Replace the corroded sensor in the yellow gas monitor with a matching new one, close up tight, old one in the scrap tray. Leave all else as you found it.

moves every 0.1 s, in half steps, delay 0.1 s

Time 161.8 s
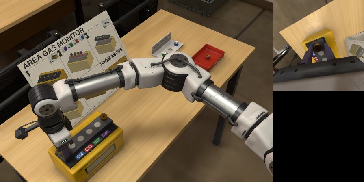C547 R438701372500600500439500579035e523648401

hold
hold
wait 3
R500500500500450500500
R500500500502400500500e498504500
R500500500502378500500
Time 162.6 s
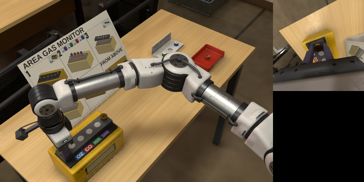C547 R438701372500600500436500577031e523648401

R500500500502378500500e500502500
R500502500500378500500
R500500500500378500500e498504500
R500500500500378500500
R500500500502376500500e500504500
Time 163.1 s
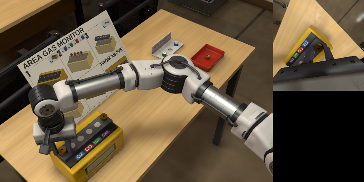C547 R438701371500600500405500469031e523650402

R500500500502376500500
R500500500502378500500e500502500
R500500500500378500500
R500500500500376500500e500502500
R500500500502376500500
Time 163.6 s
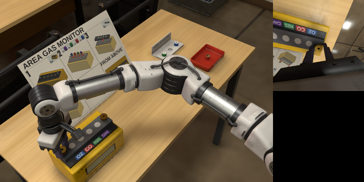C547 R438701372500600500485500401031e523651402

R500500500502378500500e502498500
R500500500502378500500
R500500500502378500500
R500502500502376500500e500502500
R500500500502376500500
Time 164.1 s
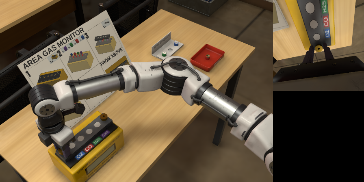C547 R438701372500600500582500443031e522652402

R500498500500378500500
R500500500500378500500e500502500
R500500500502378500500
R500500500502378500500e502496500
R500500500500376500500
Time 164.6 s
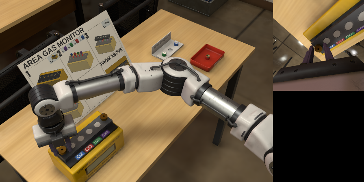C547 R438701372500600500588500548031e522653402

R500500500500376500500
R500500500502378502500e502502502
R500500500502386502481
R500500500502426500500
R500502500500470500500
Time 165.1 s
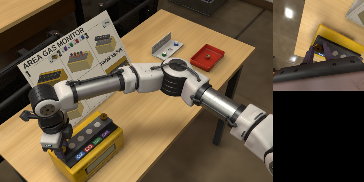C547 R438701372500600500499500600031e522653402

hold
hold
hold
R500500500500510500500
R500500500500550500500e500496500
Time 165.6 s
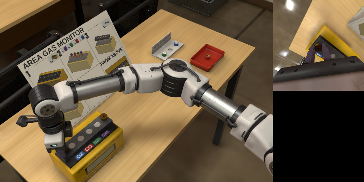C547 R438701371500600500486500599023e522654402

R500500502498594500500
R500500502498618500500e500494500
R500500502498622500500
R500500502498624500500e500496500
R500500502498624500500
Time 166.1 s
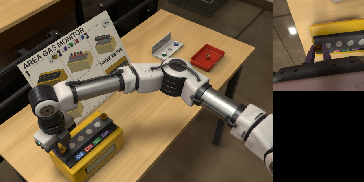C547 R438701371500600500568500574023e522653402

R500500502498624500500e500498500
R500500502498622500500
R500500502498622500500e500494500
R500500502498624500500
R500500502498624500500e506496503
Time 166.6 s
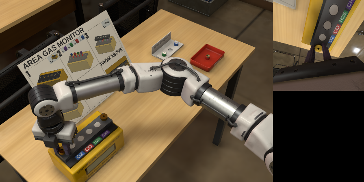C547 R438701371501600500596499472023e522653401

R500500502498624500500
R500500502498624500500e500494500
R500500502498622500500
R500500502498622500500e500494500
R500500502498624500500
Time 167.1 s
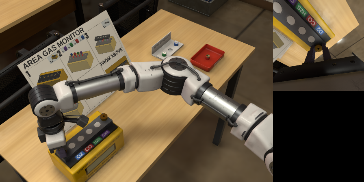C547 R438701371500600500518500402023e522652402

R500500502498624500500e502492500
R500500500498624500500
R500500500498622502500
R500500500498622502500e502498502
R500500500498624502500
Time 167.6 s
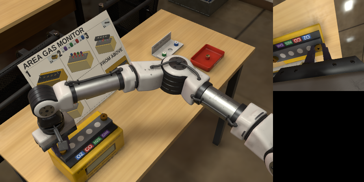C547 R438701371501600501420501440023e522651401

R500500500498624502500e504492503
R500500500498622502500
R500500500498622502500e506490503
R500500500498624502500
R500500500498616500515
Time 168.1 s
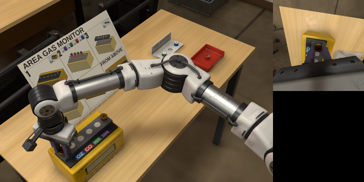C547 R438702371500600500411500545023e523649401

R500500500498574500508e500496500
hold
R500500500500504500500
R500500500500500500500
hold
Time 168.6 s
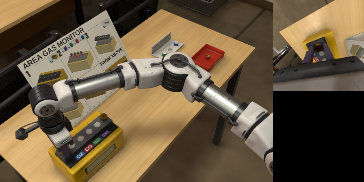C547 R438702371500600500438500579031e523648401

hold
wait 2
R500502500500450500500
R500502500502402500500e498506500
R500500500502380500500
R500498500502378500500e500502500
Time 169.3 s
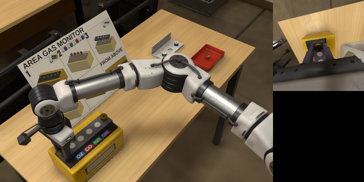C547 R438702371500600500416500554031e523649402

R500500500500376500500
R500500500500376500500e498506500
R500500500502378500500
R500500500502378500500e500502500
R500500500502378500500
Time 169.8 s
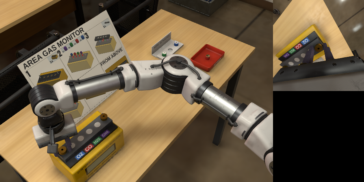C547 R438701371500600500414500449031e523651402

R500500500500376500500e500502500
R500502500500376500500
R500500502502378500500e500502500
R500500500502378500500
R500500500502376500500e502498500
